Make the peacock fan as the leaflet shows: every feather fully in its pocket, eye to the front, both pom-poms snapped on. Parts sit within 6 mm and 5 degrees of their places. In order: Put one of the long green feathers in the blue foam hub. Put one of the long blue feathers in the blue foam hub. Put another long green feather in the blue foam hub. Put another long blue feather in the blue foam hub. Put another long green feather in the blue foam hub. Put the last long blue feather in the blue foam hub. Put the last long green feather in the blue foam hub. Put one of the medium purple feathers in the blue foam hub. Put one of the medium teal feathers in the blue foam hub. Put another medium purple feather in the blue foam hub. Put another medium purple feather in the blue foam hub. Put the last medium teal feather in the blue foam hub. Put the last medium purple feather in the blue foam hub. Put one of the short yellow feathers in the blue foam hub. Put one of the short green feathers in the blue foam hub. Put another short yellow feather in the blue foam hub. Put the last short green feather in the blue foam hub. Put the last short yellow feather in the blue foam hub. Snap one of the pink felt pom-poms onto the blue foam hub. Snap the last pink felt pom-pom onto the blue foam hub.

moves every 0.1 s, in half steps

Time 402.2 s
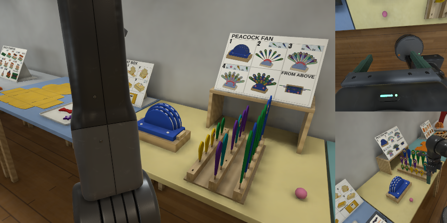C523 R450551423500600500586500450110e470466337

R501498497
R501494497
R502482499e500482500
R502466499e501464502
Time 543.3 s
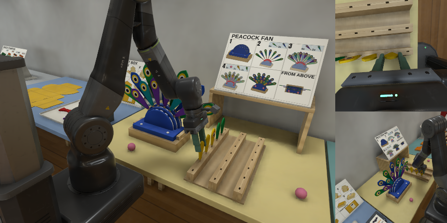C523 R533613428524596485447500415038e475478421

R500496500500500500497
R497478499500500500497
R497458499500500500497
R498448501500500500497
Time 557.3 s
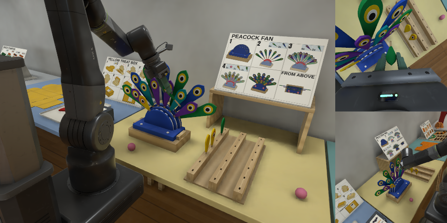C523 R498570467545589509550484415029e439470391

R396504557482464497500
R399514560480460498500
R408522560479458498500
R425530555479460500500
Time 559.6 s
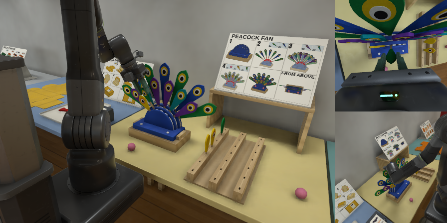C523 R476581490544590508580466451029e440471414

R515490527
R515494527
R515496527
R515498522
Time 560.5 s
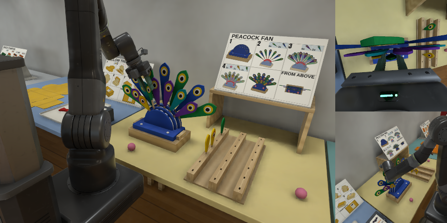C523 R480579497544589509580466451029e441473420

R501512496
R506522492504500499500
R512532490
R512536492
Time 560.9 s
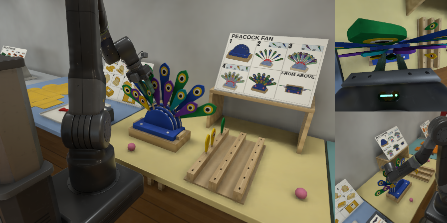C523 R481584496544589511580466450029e441473422

R510532493
R506518494
hold
R501502497
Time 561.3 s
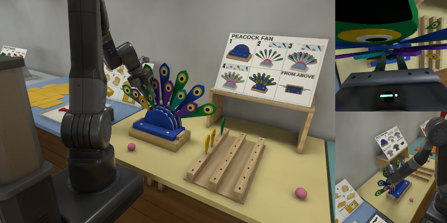C523 R482588496545589511580466450029e442474424

hold
R501502497498500501512
hold
hold
hold
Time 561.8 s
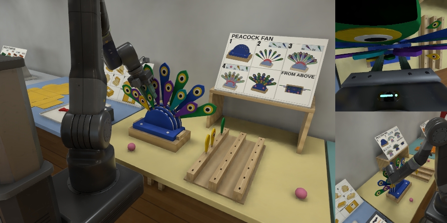C523 R482589495544589510580466450041e442474425

R498496501
R492478500
R486458496502502499500
R491448478505512503500
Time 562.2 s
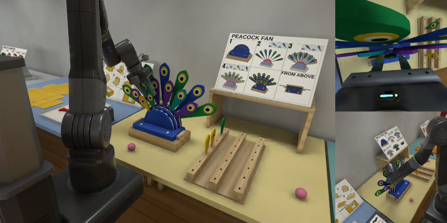C523 R481584495545589511579466449041e441473421

R503450457508524506500
R524462436511540509500
R542482420514552510500
R558502415514558510500
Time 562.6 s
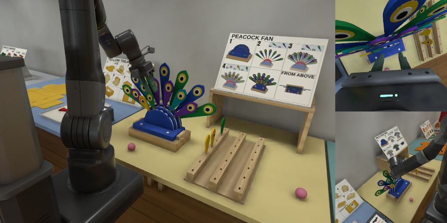C523 R485576483541591506564476427041e442471407

R566518417514558510513
R574532423514558510500
R581542431513558507500
R585548438510556505500
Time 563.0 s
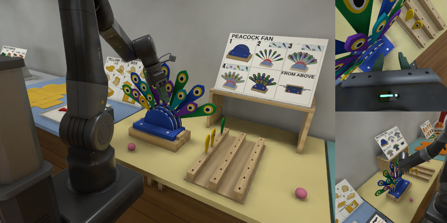C523 R501583466535594499528489405049e444471405

R587550442508554506500
R590550445508554504500
R590550447507554502500
R590548447507554502500
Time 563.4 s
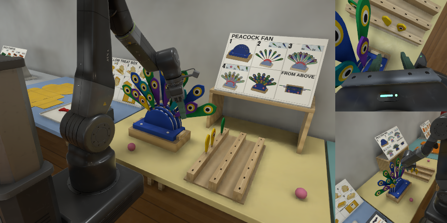C523 R520593454529595492488495401054e455473416

R590546445506554500500
R582546447506550498500
R569546453504544499500
R545548469502528499500
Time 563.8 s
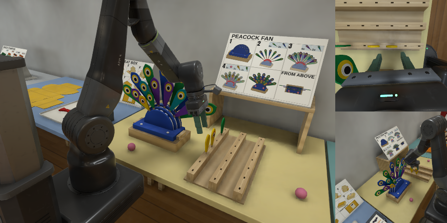C523 R538603443524596486452499412054e471478424

R524548482502512499500
R510542493499504498500
R505532496
R500518500
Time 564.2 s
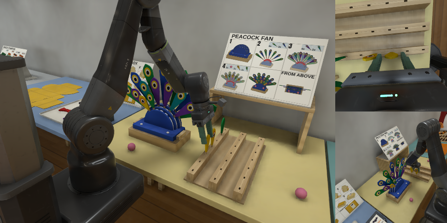C523 R542612441523596485447499415054e479482428

hold
hold
R499498498
hold
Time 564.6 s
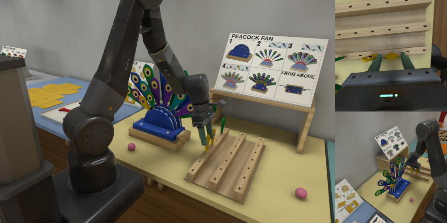C523 R542613441523596485447499415054e480482429

R497498499
R498496501502500499497
hold
R497498499500500500500
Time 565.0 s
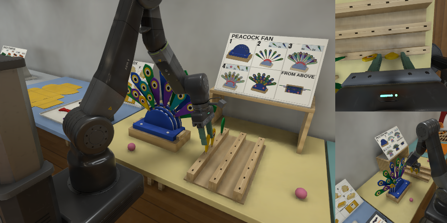C523 R542613441524596486447500415054e479482428

hold
hold
R500500500500500500497
hold
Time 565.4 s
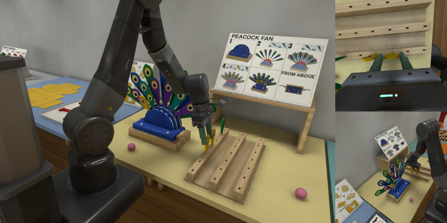C523 R542613441523596485447500415048e479482428

R497498499500500500497
hold
R497498499500500500497
hold
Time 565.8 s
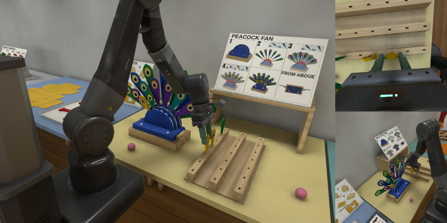C523 R542613441523596485447500415042e479482428

R500500500500500500497
hold
R498500501500500500497
hold
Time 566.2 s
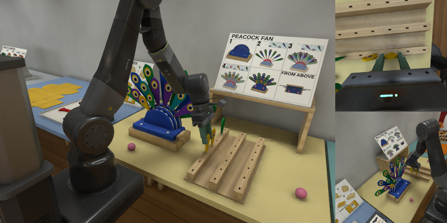C523 R542613441523596485447499415038e479482428

R497500499500500500497
hold
R499500498500500500497
hold
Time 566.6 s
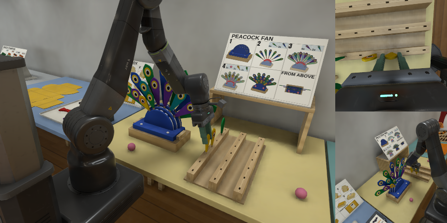C523 R542613441523596485447500415035e479482428

R497500499500500500497
hold
R498498501500500500497
R500498500500500500497
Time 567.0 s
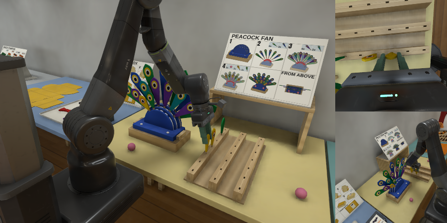C523 R542613441523596485447500415033e479482428

R500500500500500500497
R497496499500500500497
R497478499
R497456499500500500497
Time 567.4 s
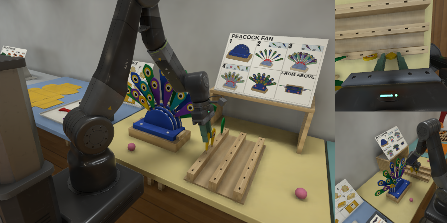C523 R542610441523596485447500415032e478481427

R498444501
R499440503502498499497
R492440509504486507500
R484442517509474514497
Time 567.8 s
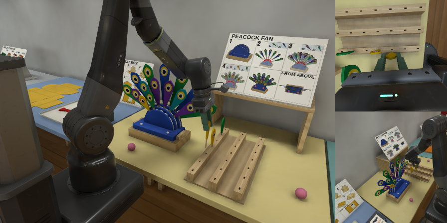C523 R541597442521597489454500411031e470477421

R479452527512464519500
R472462532517456520497
R467466535521450521500
R461466537523446520500
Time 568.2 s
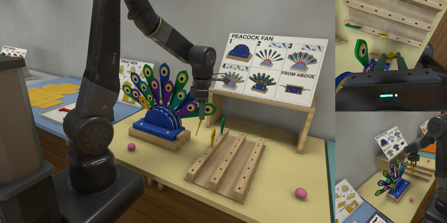C523 R534589450507600507486508401030e464474415

R458468540527444519497
R459470542528444516500
R462474541531446513500
R464478538535446510500
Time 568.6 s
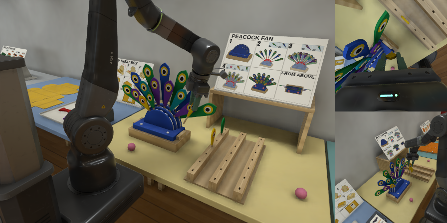C523 R526583459489595528524530408029e462473412

R469482537536448508500
R476488537537450505500
R482496537541450504497
R486500536542452502500
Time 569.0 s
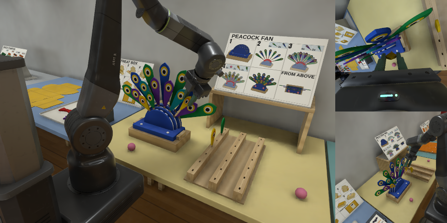C523 R521580467471584546554554435029e467474413

R487506533537460499500
R485514528530470497500
R486520521520482498500
R486522515510492499500
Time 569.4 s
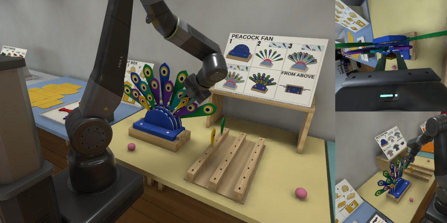C523 R518584472462574555565564459029e474477416

R488514508
hold
R497498499500500500500
hold
R498500501
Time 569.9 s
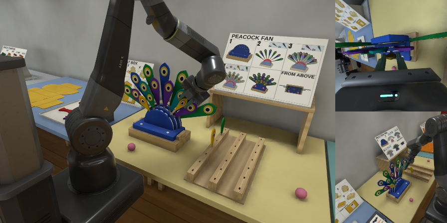C523 R517585473462574556565564459029e475477416

R493506504
R490510507
R488514508
R486516509
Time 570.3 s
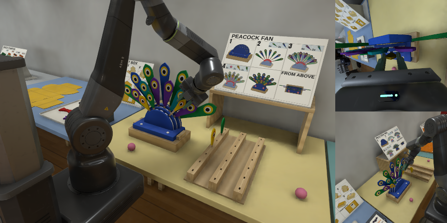C523 R516587474462574556565564459029e476478418

R480522510
R478526511
R481526512
R482522510
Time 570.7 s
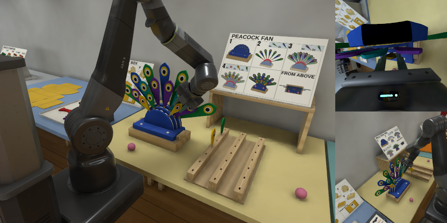C523 R512593477462574556565564459029e477479420

R487514506
hold
hold
R496502501499500503512
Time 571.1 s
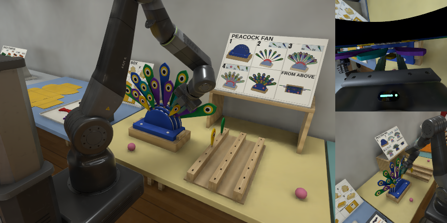C523 R511594477462574556565564459029e477479421

hold
R496502501500500500500
R496500501
hold
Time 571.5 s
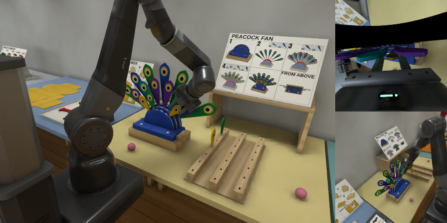C523 R510594478462574556565564459041e477479421

hold
R505490494
R514474483
R527460466496504501500
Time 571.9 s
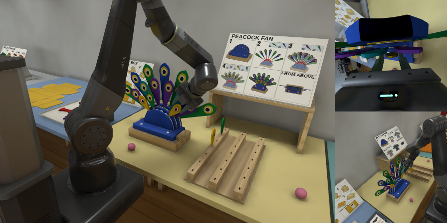C523 R513591475462574556565564459041e476479419

R538450448487512506500
R551450436478522511500
R562456430469534514500
R573462438462540514500
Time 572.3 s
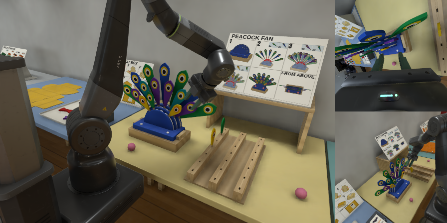C523 R525581462466581548549559436041e474476413

R581470450460544514500
R589482468462546512513
R593492488463546509500
R591504510465548509500
